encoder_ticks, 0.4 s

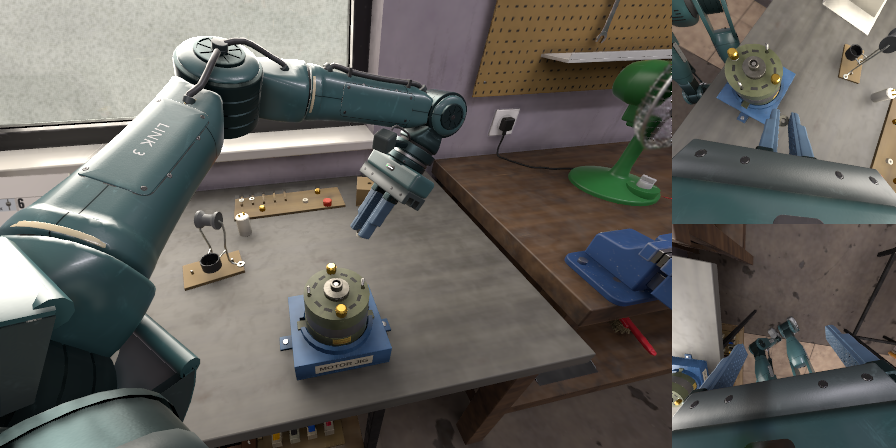R joints 110 65 -85 122 -71 104 -98, 351 -261 233, 1 0 -100, -37 -93 0, 110. L joints 108 26 -117 73 120 -113 14, 452 227 164, -52 27 -81, 46 89 0, 14. Torso joints 383. Base. Camera 101 48 474, 66 44 -61, 55 -83 0
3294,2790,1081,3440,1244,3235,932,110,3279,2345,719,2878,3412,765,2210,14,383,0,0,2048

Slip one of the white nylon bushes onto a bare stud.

3296,2789,1082,3439,1245,3237,933,110,3317,2394,717,2971,3550,822,2459,0,382,0,0,2048
